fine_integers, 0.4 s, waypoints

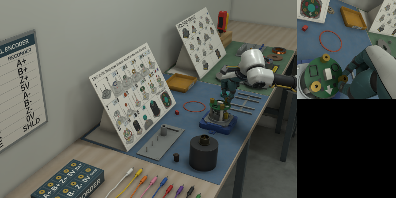R 473 -362 111, 0 0 -100, -1 -100 0, 4, tips 16 34 124, 16 60 125, 6 45 63, -10 43 56, -22 42 51. Base. Camera 1256 756 797, -33 -82 -46, -93 37 0
47320,-36155,11083,31375,-83,52,383,1570,3373,12401,1571,5973,12484,647,4538,6259,-1024,4280,5618,-2193,4175,5093,0,0,0

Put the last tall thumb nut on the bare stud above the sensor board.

47438,-36148,11288,31371,1623,-3,0,1586,3517,12353,1575,5825,12434,639,4497,6301,-1037,4306,5610,-2134,4113,5099,11,-3,0
